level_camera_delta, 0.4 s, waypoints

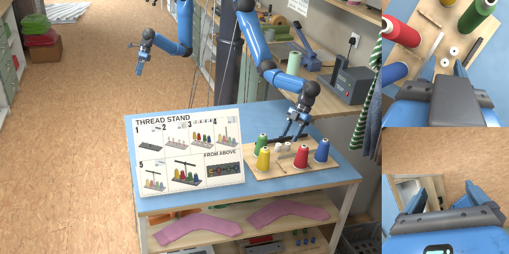R -296 883 1955, -29 91 -29, -18 24 95, 94. L 449 892 1313, -33 91 -27, -63 0 77, 47. Base. Camera 1836, 1 54 84, 100 -2 0

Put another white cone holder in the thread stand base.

R500500500 L498550501 B500500500
